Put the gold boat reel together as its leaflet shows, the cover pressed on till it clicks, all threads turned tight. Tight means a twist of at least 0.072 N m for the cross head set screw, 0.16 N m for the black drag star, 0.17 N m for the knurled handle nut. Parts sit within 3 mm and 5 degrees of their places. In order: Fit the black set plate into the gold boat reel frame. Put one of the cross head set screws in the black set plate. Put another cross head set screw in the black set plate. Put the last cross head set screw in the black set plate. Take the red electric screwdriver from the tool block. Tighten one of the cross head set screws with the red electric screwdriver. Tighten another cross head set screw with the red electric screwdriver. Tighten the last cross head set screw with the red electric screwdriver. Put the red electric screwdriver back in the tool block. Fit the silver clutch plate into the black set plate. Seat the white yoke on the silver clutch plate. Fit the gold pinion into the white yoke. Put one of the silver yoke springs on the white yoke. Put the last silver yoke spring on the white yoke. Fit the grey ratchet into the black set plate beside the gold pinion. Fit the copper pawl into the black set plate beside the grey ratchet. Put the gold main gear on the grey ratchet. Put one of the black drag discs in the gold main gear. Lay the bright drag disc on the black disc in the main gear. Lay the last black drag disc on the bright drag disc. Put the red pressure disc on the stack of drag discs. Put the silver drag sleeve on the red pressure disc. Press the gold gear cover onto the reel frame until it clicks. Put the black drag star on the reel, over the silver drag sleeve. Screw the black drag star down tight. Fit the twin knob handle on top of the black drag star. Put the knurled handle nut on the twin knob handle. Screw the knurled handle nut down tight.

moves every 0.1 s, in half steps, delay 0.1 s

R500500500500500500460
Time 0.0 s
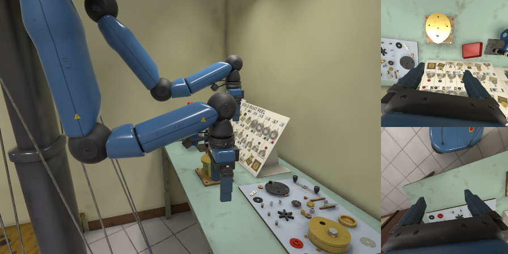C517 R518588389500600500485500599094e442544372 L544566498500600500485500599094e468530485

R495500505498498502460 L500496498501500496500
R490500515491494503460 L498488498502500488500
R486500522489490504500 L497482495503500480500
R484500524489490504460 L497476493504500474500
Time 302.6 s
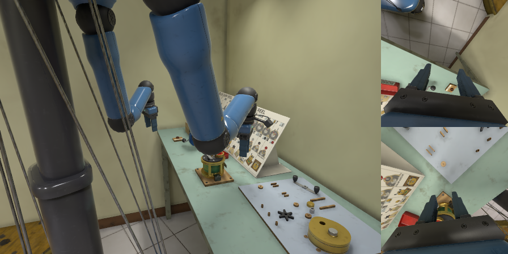C517 R553595460500600500461500408037e512550394 L441593550502599514440490579064e429557465

R567526433500514500500
R568528431498514499500
R568528431499512497500
R568528431501512498500
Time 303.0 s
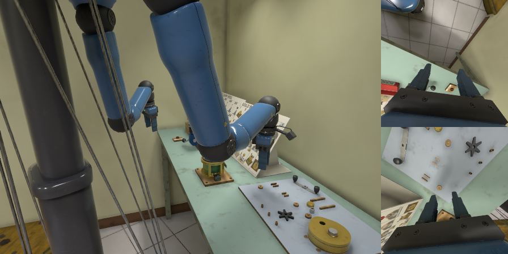C517 R568602445500600500451500413037e515552386 L441593550502599514440490579064e429557465

R567526433500514500500
R569526434498514499500
R570528432498514499500
R565526434500512500500
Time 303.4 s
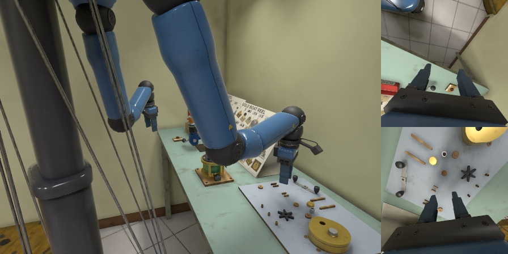C517 R584608430500600500442500419037e520552382 L441593550502599514440490579064e429557465

R559522442501512498500
R552520451499510497500
R541520457498508499500
R529520471498506499500
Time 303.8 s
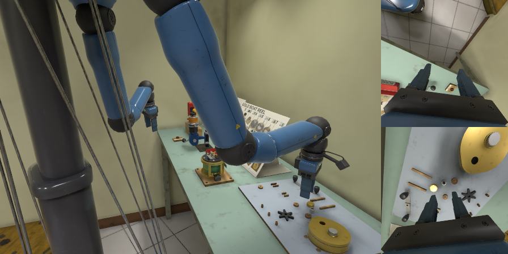C517 R596613417500600500435500424037e526551379 L441593550502599514440490579064e429557465

R516520484
R506516494500502500500
R501506498
R500500500
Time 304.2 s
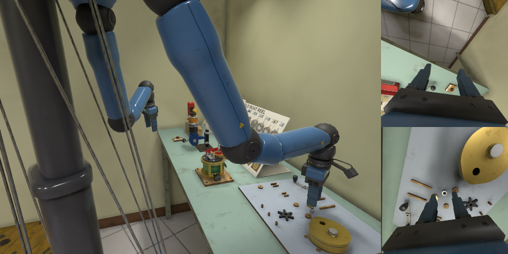C517 R600617414499600500433500425037e529550378 L441593550502599514440490579064e429557465

hold
hold
R500500500500500500486
hold
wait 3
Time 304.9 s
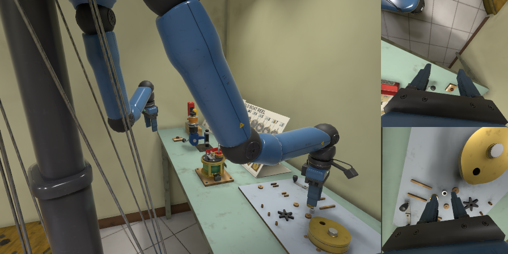C517 R600617414500600500433500425026e529550378 L441593550502599514440490579064e429557465

hold
R498502499
R500512500
R500522500
R500526500
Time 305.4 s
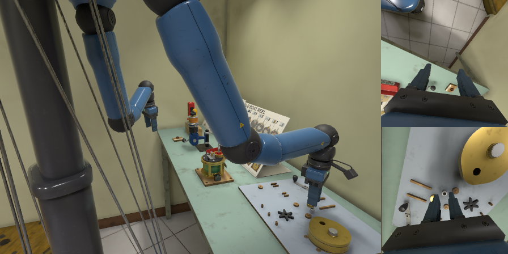C517 R599619414500600500433500425023e529550378 L441593550502599514440490579064e429557465

R500526500
R500524500
R500518500
R498510499
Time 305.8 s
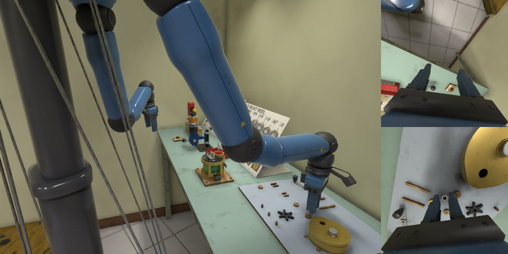C517 R600625414499600500433500425023e530549379 L441593550502599514440490579064e429557465

R498502499
hold
R500500500500500500487
R500500500
hold
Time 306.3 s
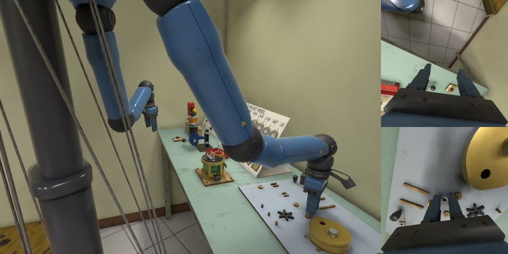C517 R599626414500600500433500425023e530549379 L441593550502599514440490579064e429557465

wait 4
R500500500500500500496
R500500500500500500505
hold
hold
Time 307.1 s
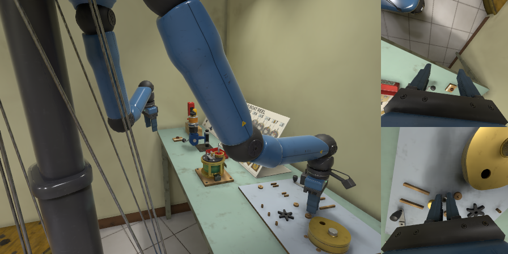C517 R599626414500600500433500425014e530549379 L441593550502599514440490579064e429557465

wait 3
R497478501
R493458505
R478458522
R462464538
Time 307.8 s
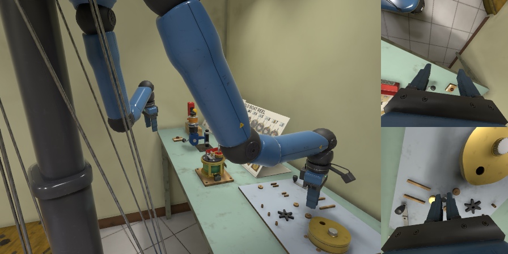C517 R598620415500600500433500426014e529550379 L442593550502599514440490579064e429557465

R446466552500500500500
R438466563
R433466567
R430466568500502500500
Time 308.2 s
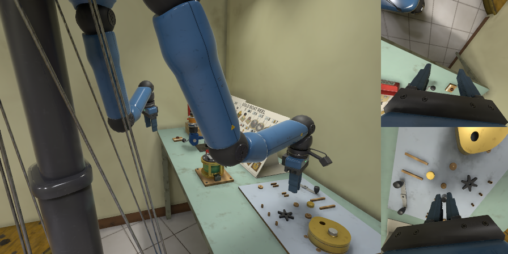C517 R586613427500600500433500425014e522552380 L441593550502599514440490579064e429557465

R429466570
R429464570
R429464570
R429464570501502503500
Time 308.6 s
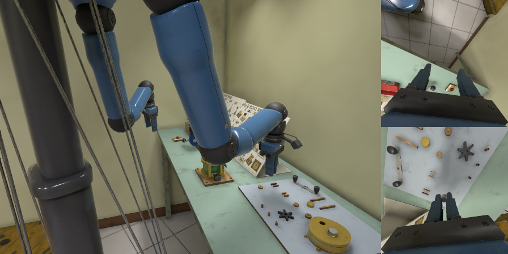C517 R570605443501600500433500426014e516553384 L441593550502599514440490579064e429557465

R430464572
R430464572
R429464570
R429464570
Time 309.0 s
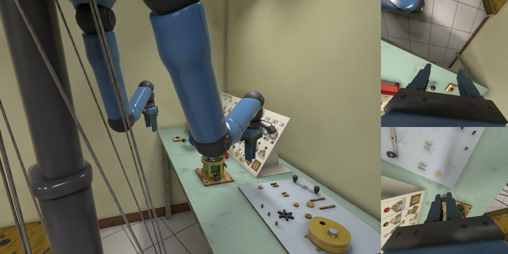C517 R552596461500600500432500427014e512551393 L441593550502599514440490579064e429557465

R430466568500502500500
R431466566
R438468563
R444472555502500501500
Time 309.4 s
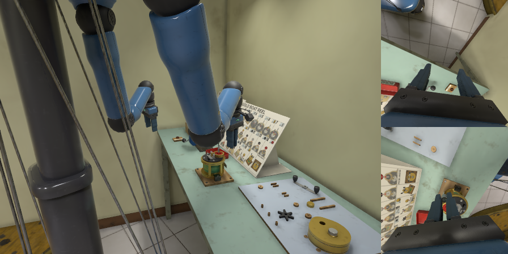C517 R538589474501600499431500427014e510548401 L441593550502599514440490579064e429557465

R453480544
R464490534
R477502524
R486512512
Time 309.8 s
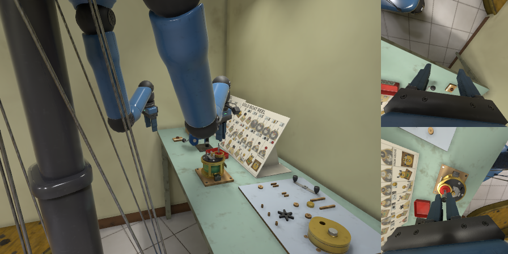C517 R528586484500600500431500427014e507544409 L441593550502599514440490579064e429557465

R494510506
hold
hold
hold
hold
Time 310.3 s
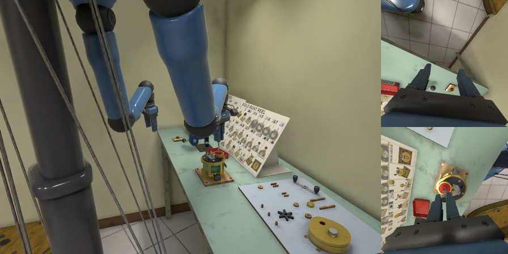C517 R528587485500600500431500427014e507544409 L441593550502599514440490579064e429557465

hold
R500502500
R500506500
R500508500
R501510498
R501510498
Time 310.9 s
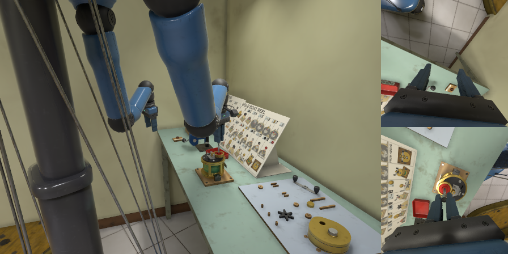C517 R528589485500600500431500427014e507544409 L441593550502599514440490579064e429557465

R500510500
R498510499
R498510499
R500510500
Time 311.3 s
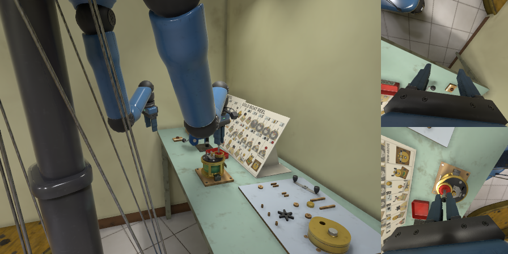C517 R528591485500600500431500427014e506544408 L441593550502599514440490579064e429557465

R500510500
R500510500
R500510500
R500510500
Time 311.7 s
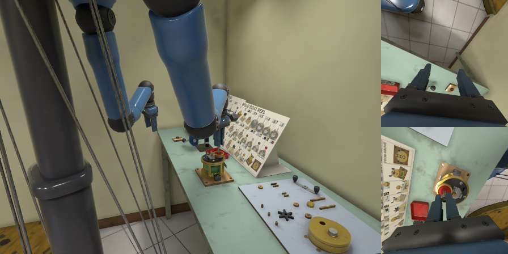C517 R528593485500600500431500427014e506544408 L441593550502599514440490579064e429557465

R500510500
R500510500
R500510500
R500510500
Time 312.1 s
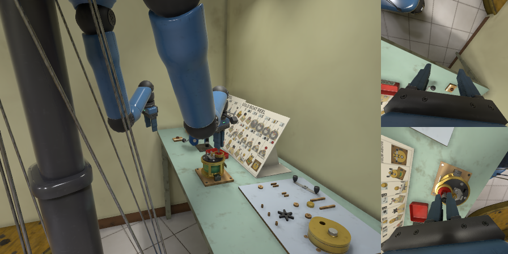C517 R528596485500600500431500427014e506544408 L441593550502599514440490579064e429557465

R500510500
R500508500
R500510500
R500510500
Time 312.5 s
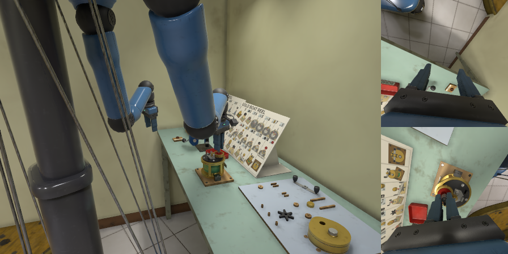C517 R528598485500600500431500427014e506544408 L441593550502599514440490579064e429557465

R500508500
hold
hold
R500500500
hold
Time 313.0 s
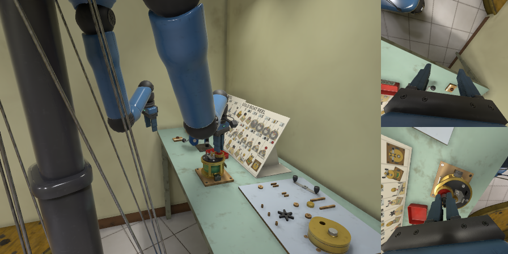C517 R528600485500600500431500427014e506544408 L441593550502599514440490579064e429557465

hold
hold
R500500500500500500510
R500500500500500500507
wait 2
R500492500
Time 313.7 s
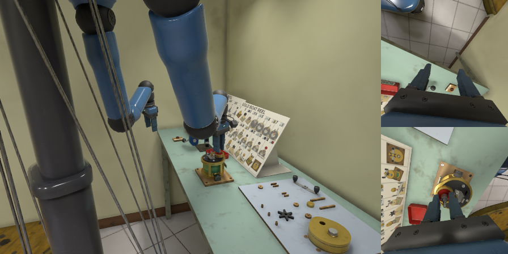C517 R528600485500600500431500427024e506544408 L441593550502599514440490579064e429557465

R500472500
R501456498500502500500
R502450497
R506454490500506500523
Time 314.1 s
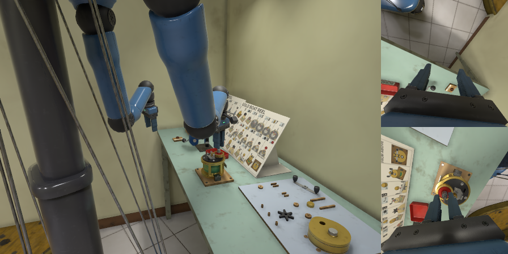C517 R528594485500600500431500428021e506544408 L441593550502599514440490579064e429557465

R514472476500516500500
R526492460500524500500
R536504447500532500500
R543512435500542500500
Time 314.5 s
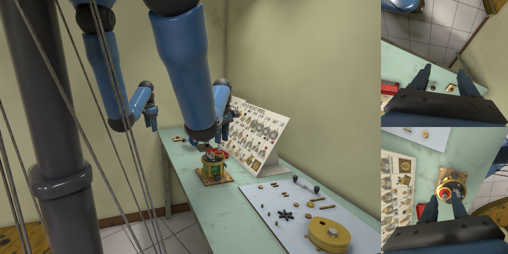C517 R531588479500600500423501436042e507546405 L441593550502599514440490579064e429557465

R550516423499548502500
R554516416499552502500
R557516415498554499500
R557518415498554499500
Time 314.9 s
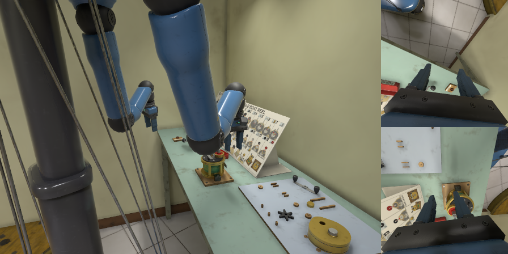C517 R544591461500600501404500472044e509553390 L441593550502599514440490579064e429557465

R556518412500554500500
R556518412500554500500
R555518414498554499500
R557516415498554499500
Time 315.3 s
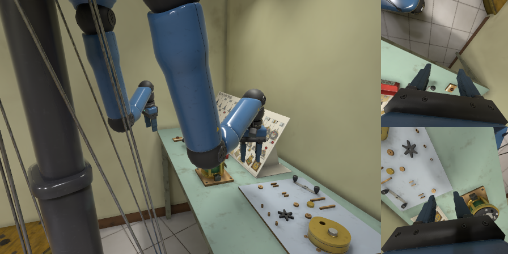C517 R555595444499600501400499509044e508555381 L441593550502599514440490579064e429557465

R557516415498554499500
R555518414498554499500
R557516415500554500500
R558516413500554500500
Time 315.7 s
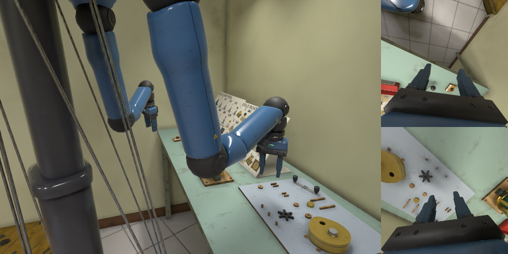C517 R569599422500600500416500554044e508557372 L441593550502599514440490579064e429557465

R558518413498554499500
R555518414498554499500
R557516415498554499500
R556514417498552499500
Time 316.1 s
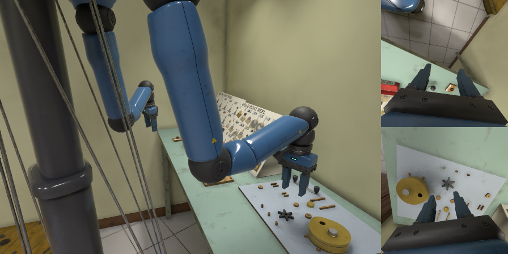C517 R580603405499600501441499581044e510557369 L441593550502599514440490579064e429557465

R553514422498550499500
R546514430498544499500
R539512442498536499500
R530514457500528500500
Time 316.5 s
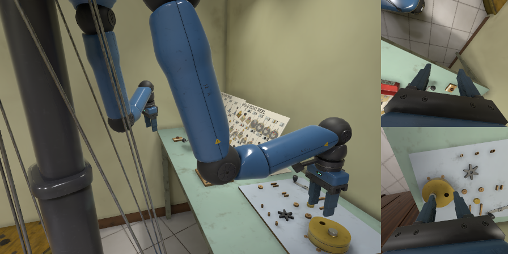C517 R592606386499600500480500598044e516556366 L441593550502599514440490579064e429557465

R518520473500516500500
R510518487499508497500
hold
R498502499
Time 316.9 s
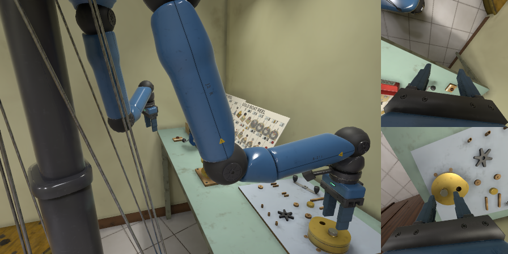C517 R596610381500600500491500600044e518555365 L441593550502599514440490579064e429557465

hold
hold
hold
R500510500500498500486
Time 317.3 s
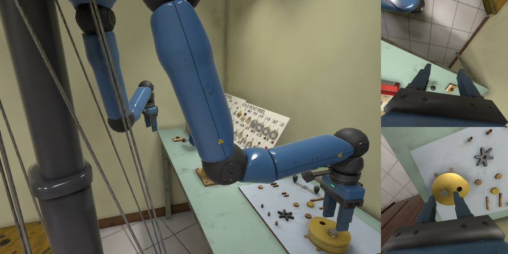C517 R596610380500600500491500600044e517555365 L441593550502599514440490579064e429557465

R500522500
R500528500
R500528500
R500524500
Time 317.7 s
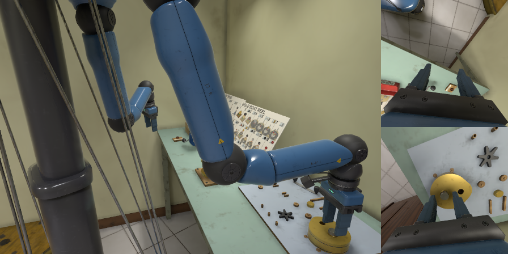C517 R596615380500600500490500600033e517555365 L441593550502599514440490579064e429557465

R500520500
R500510500
hold
hold
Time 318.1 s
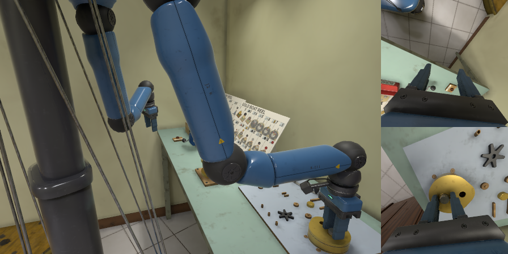C517 R596619381500600500490500600030e518555365 L441593550502599514440490579064e429557465

R498500499500500500471
hold
R500500500
hold
hold
